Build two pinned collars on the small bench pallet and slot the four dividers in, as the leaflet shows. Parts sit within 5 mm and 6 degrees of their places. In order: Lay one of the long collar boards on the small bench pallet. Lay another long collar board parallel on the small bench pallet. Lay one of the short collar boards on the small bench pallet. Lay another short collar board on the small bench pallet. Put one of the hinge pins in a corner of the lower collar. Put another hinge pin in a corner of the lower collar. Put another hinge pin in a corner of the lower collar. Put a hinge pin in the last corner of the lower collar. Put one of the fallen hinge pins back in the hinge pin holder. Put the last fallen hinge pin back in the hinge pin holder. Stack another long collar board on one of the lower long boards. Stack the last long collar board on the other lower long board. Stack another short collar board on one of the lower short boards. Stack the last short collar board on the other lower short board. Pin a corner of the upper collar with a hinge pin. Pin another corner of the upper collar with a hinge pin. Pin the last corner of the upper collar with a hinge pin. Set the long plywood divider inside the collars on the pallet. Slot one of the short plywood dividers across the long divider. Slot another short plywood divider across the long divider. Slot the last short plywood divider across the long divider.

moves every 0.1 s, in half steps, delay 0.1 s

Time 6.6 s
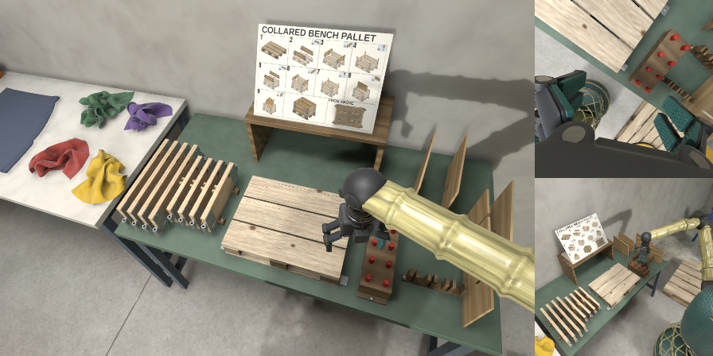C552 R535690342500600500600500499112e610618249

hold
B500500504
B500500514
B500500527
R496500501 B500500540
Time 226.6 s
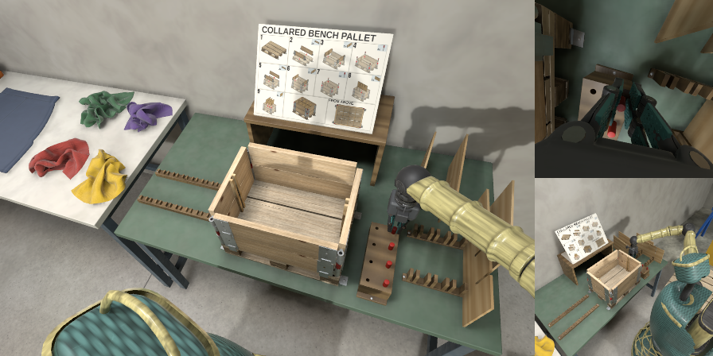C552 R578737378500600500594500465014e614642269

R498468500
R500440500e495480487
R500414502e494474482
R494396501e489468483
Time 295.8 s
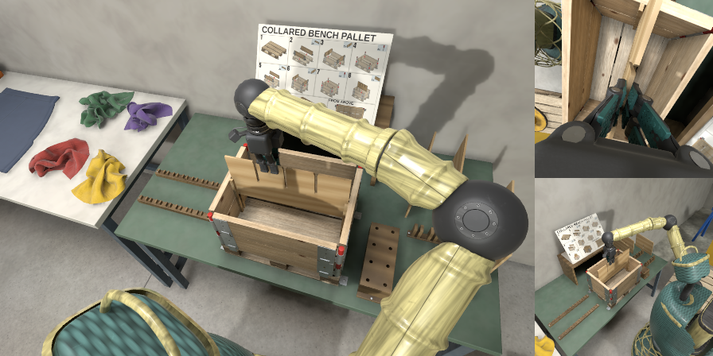C552 R484674393506600497533501594006e566610310

R500518498
R500510500
hold
hold
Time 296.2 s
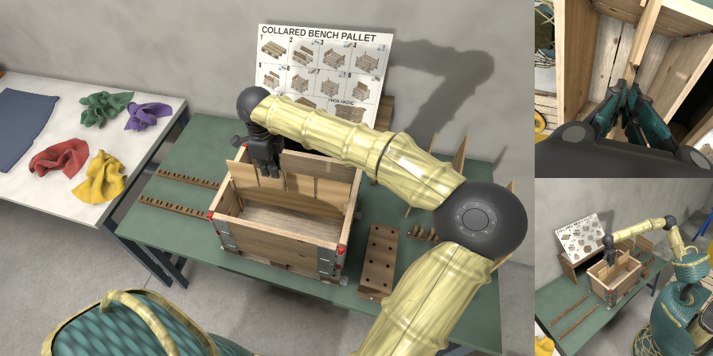C552 R485677393506600497533501594006e566610310

hold
R500510500
R500526500500500500500
R500546500e512520509
R500560498502500500500e515526514
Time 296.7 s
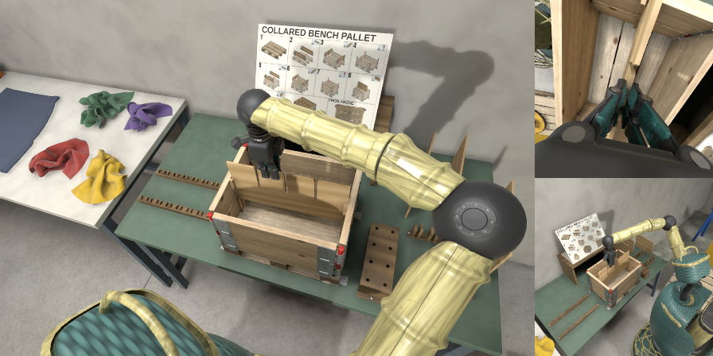C552 R485681393505600497533501594006e567612311

R500566500
R500562500
R500546500
R498530498
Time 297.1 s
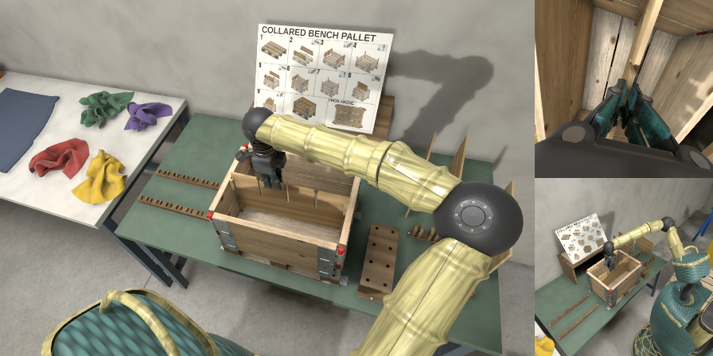C552 R485695393505600498533500594006e569616314

R498518498e505512507
R500512500e505512507
R500506500e502504502
R500504500500500500516
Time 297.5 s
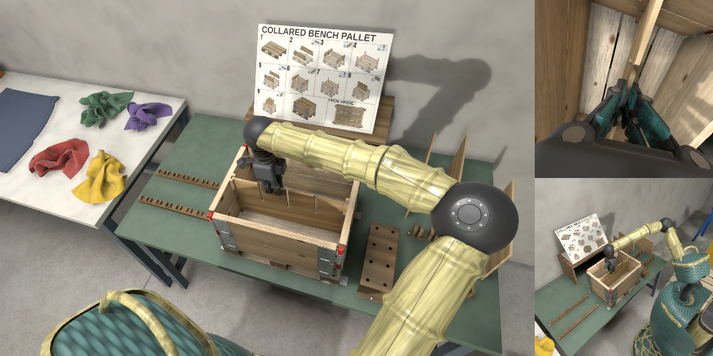C552 R485698393505600498533500594006e569618315

hold
hold
hold
hold
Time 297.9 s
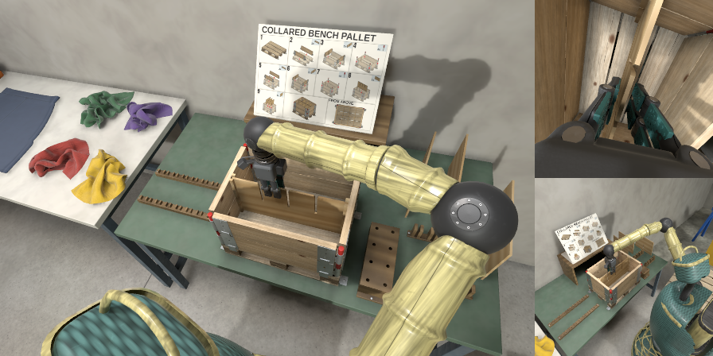C552 R485699393505600498533500594022e569618315

hold
hold
hold
hold
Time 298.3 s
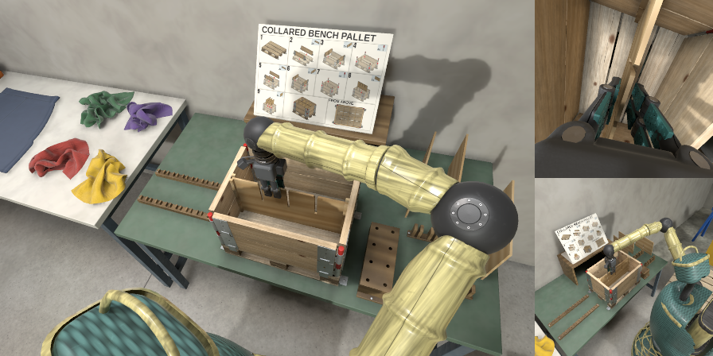C552 R485699393505600498533500594022e569618315

R498486500
R500470500
R504448501500502500500
R512436503500506500540e500482480
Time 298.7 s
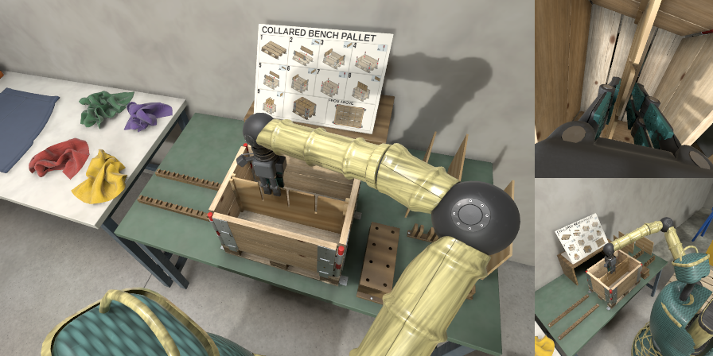C552 R485693393505600498534500594022e569616313

R533448509500514500540
R556468517502522500540
R579488524502532500525
R596498528502540500500e537508473
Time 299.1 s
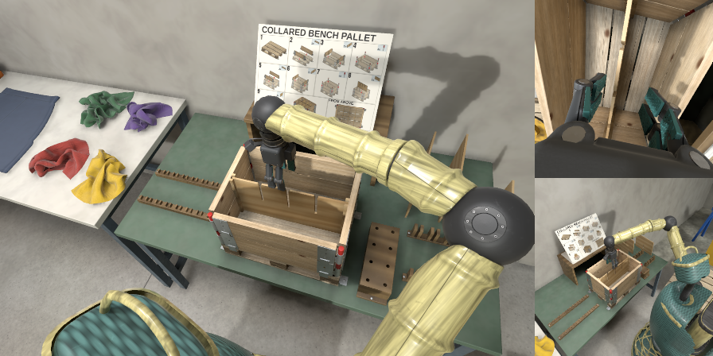C552 R496685397504600498548499587070e572614308

R604502531502542500500e539512474
R609504533502544500500e535512473
R608502530502544500500e530510474
R606502530502544500500e528510478
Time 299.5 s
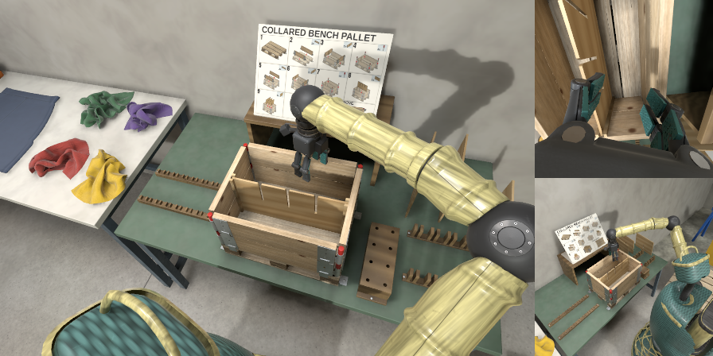C552 R519685404502600498574499567070e580617302

R608502530502544500500e525510481
R610502531502544500500e522510484
R610502531502546498500e519510488
R606502530502544498500e516512493
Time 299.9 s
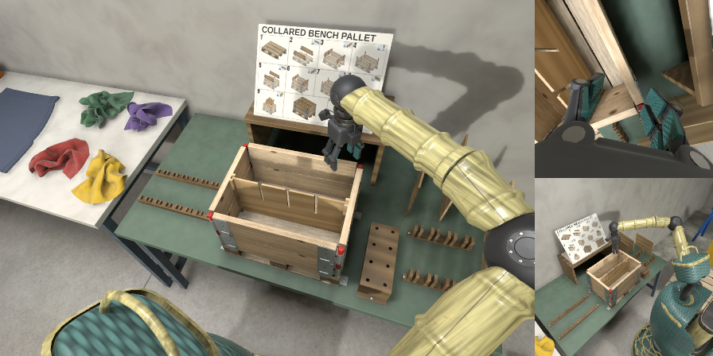C552 R543686410501600499592500539070e585619299

R606502532502544500500e513514497
R608504532502544500500e510516502
R608504532502544498500e507516506
R606504532500544498500e503516513
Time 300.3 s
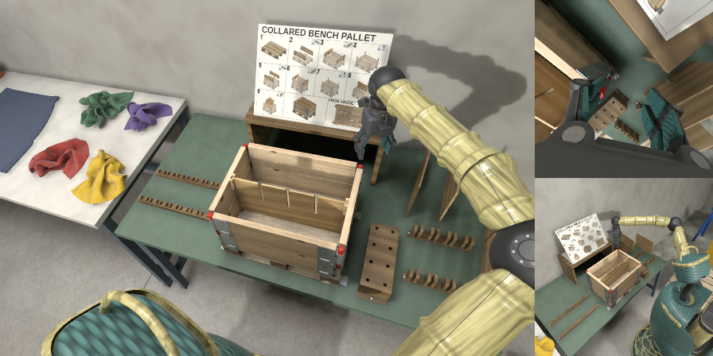C552 R566687417500600500600500507070e588623299

R604506531500544498500e502518519
R605508534500544498500e499522522
R608508532500544498500e498526528
R606508532500544498500
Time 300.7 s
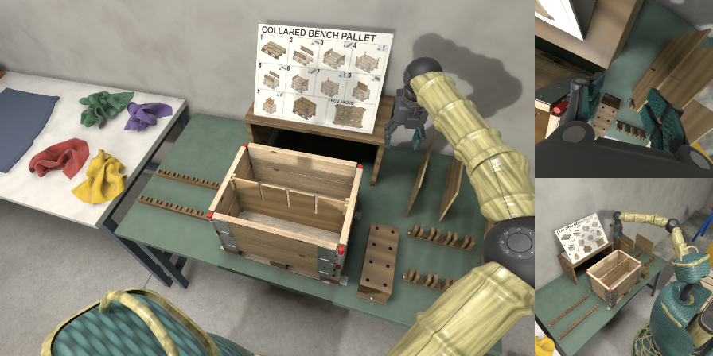C552 R590688424499600499597500474070e588628304

R604508531500536498500
R601508533502528498500
R594508529502516498500
R578506526500506498500
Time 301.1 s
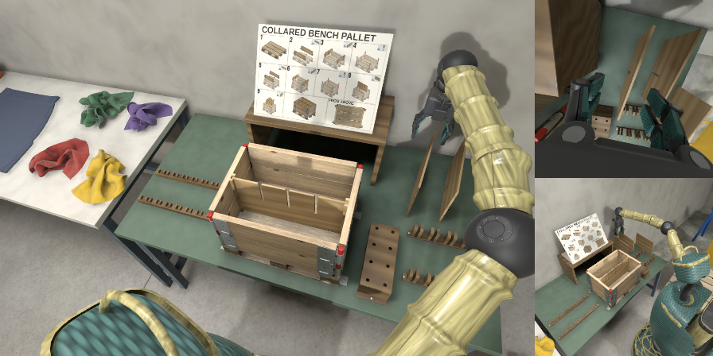C552 R611690431499600500589501454070e586636313

R555504519
R532502513
R517500506
R507500504500500498500
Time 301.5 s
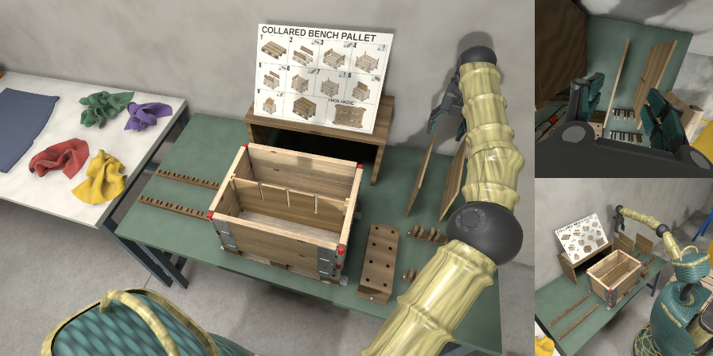C552 R621690433499600500588501453070e583641319

R502500502
hold
hold
R495508503500500500460e502508498
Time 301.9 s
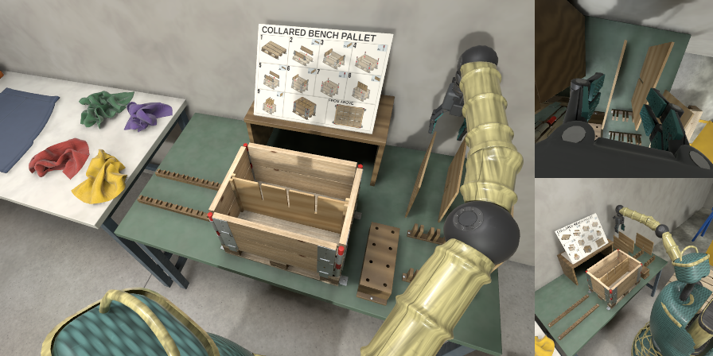C552 R621691434500600500588500453070e583641320

R493522505500500500460e506512499
R488546508500500500460e511516498
R483560511500500500477
R481568510
